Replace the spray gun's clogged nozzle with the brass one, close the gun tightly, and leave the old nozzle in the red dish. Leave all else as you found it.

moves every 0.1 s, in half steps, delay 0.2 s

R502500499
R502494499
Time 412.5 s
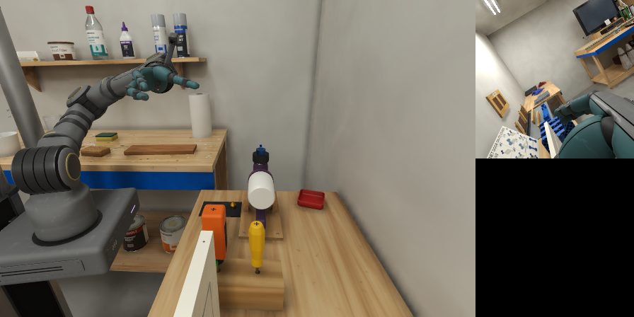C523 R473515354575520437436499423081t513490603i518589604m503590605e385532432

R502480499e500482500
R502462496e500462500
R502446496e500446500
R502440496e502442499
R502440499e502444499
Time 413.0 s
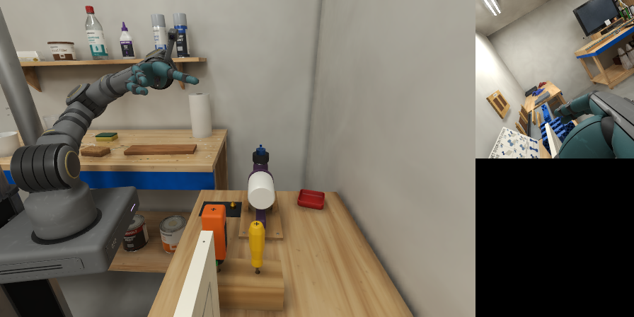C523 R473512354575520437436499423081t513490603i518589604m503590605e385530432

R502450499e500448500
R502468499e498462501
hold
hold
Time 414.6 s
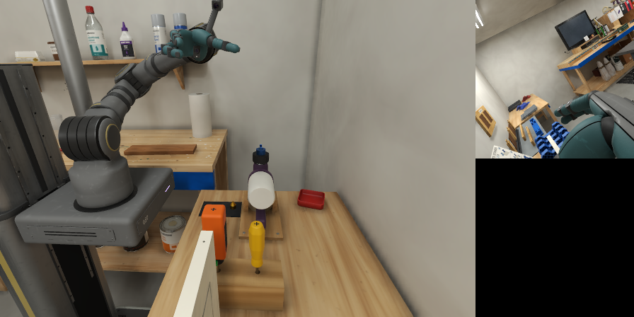C523 R490500350561520424422498437081t513490603i518589604m503590605e417518443

hold
hold
hold
hold
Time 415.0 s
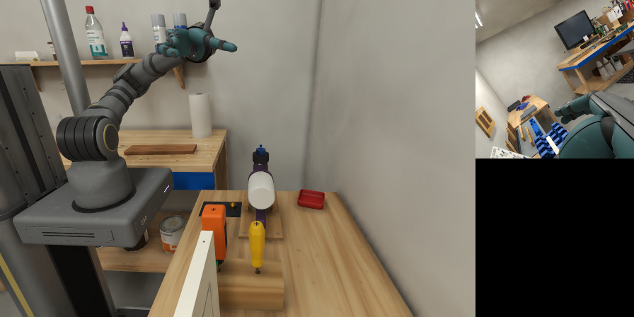C523 R489500349562520424422499437081t513490603i518589604m503590605e418518443

hold
Re516524509
Re533550516
Re546566518
Re551572514
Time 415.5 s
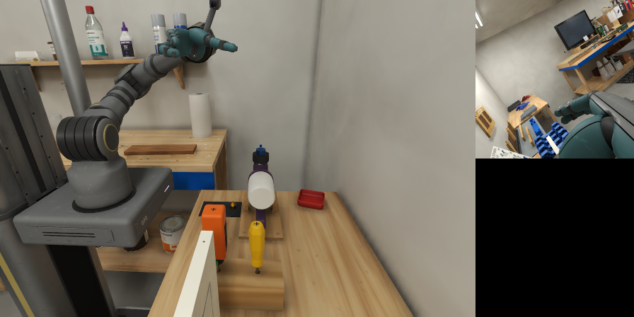C523 R489500349562520424422499437081t513490603i518589604m503590605e418518443

R503502501504496492500t500501500i500499500
R503506505511488481500t500515504i500491503m500495501e488506503
R502512511523478466500t500502501i500498501m500497500
R503518515533470452500t500501500i500499500m500497500
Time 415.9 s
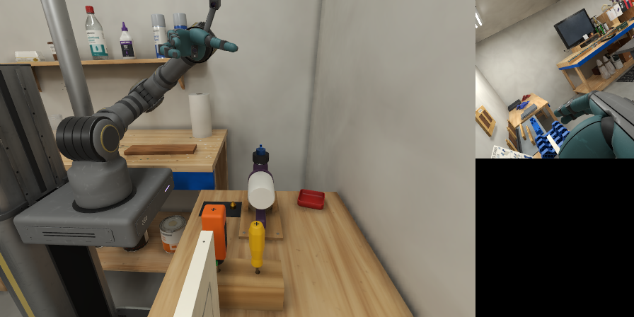C523 R489500349563519425423501436081t513491604i518588605m503590605e426529446

R504520517543466442500t500496499
R506522520549464440500
R507522522556460450500
R508520519550464467500
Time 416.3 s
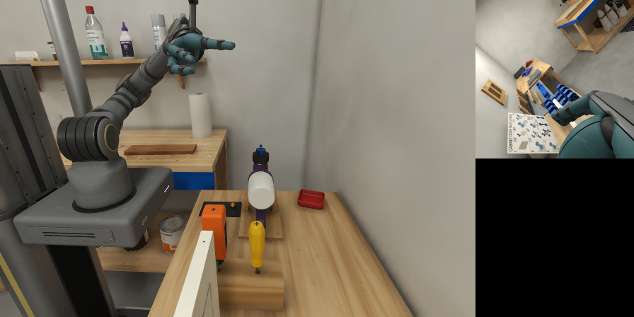C523 R490503353581510443444539427078t512493604i518582606m503586605e412523445

R505512511532476483500
R505506504
hold
hold
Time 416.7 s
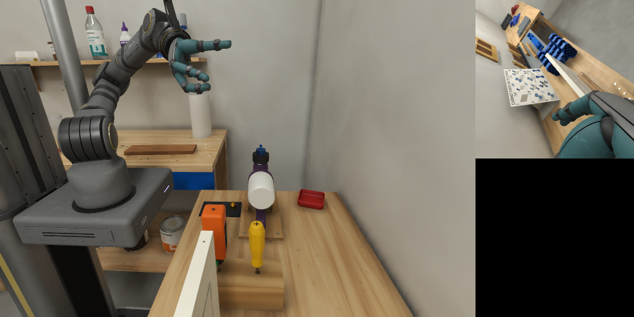C523 R491506357591508458463562431078t512493604i518582606m503586605e402516441

hold
R501500497
hold
hold
R501500494
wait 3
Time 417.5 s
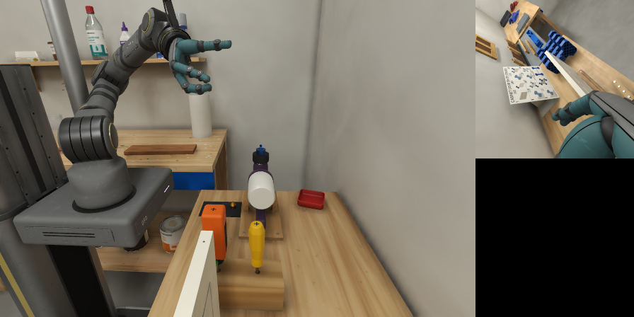C523 R491506357591508459463562431078t512493604i518582606m503586605e402516441

hold
Re509508506
Re528526517
Re548544525
Re562556528
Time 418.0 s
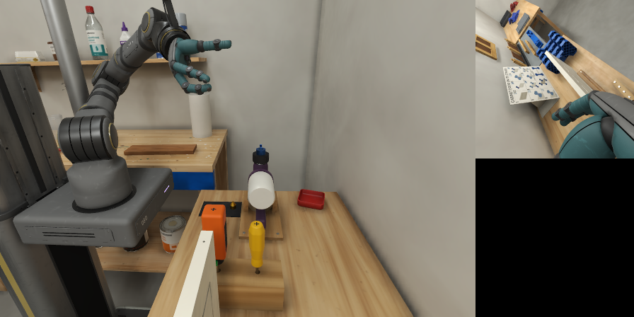C523 R491506356591508459463562431078t512493604i518582606m503586605e403517442

R504500499504496499500e555546521
R508500504513486498500e513500501
R511500509525474495500e468450478
R516502516542462491500e443414459
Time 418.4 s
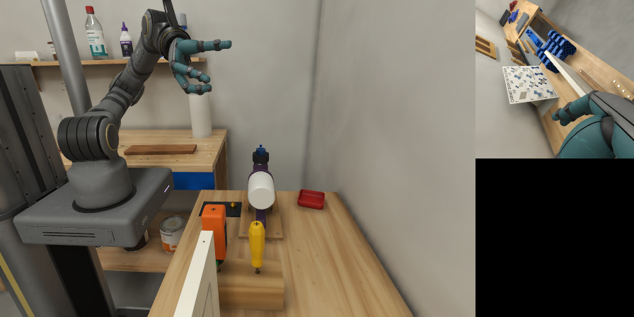C523 R492506357591509460464563432078t512493604i518582606m503586605e411524445

R519506521554452490500e458412451
R523508523562448492500e487418448
R526508524564446495500e506420445
R528506527564446498500e519416434
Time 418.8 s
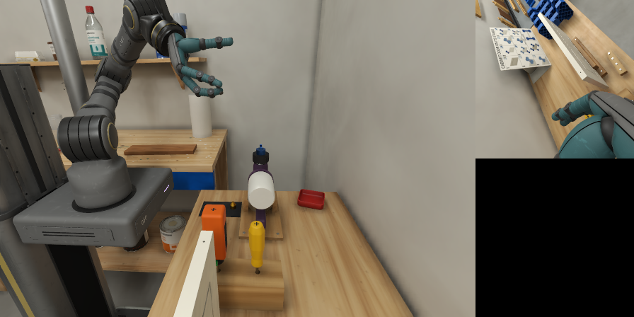C523 R494507361598511483481580443078t512493604i518582606m503586605e405513440

R529510529565446504500e519410420
R533514531564448510500e514406399
R537522533563448518500e516408381
R538532539559448527500
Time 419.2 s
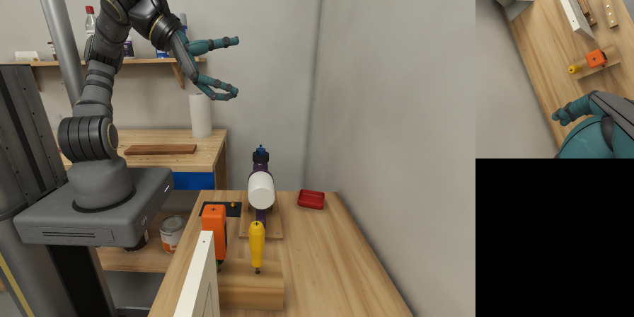C523 R499508367598511519495597474078t512493604i518582606m503586605e407499430

R541542547552446537500
R544554558543444546500
R543562567530444552500
R537568576517442554500
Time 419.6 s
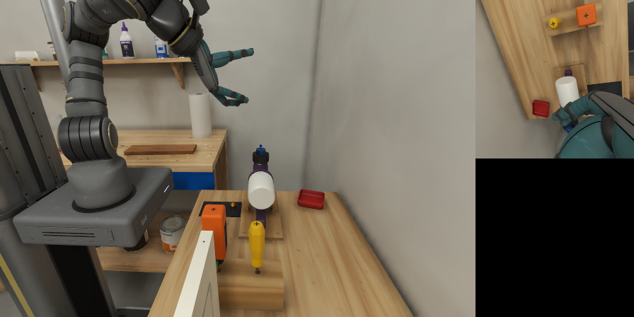C523 R505514376584514552481598504078t512493604i518582606m503586605e411485409

R530568581502440554500
R521568582489438551500
R516570581477436544500
R512570579466436540500
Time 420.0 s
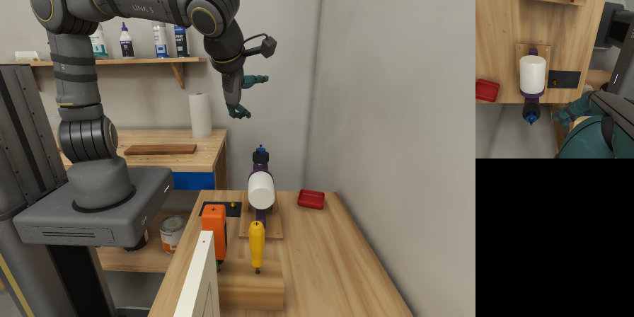C523 R510526390554531578449586501078t512493604i518582606m503586605e420480381

R508570577460436534500
R506566573453436527500
R504560570450436519500
R504556567446438512500
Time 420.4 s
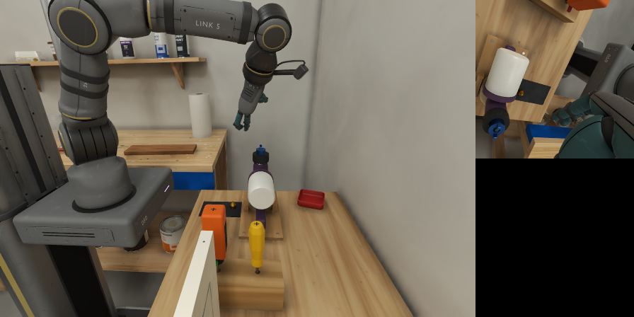C523 R510538403512555583438569464078t512493604i518582606m503586605e439488364

R506552563443440505500
R511548560440442497500
R516544557438446486500
R520540551437452475500
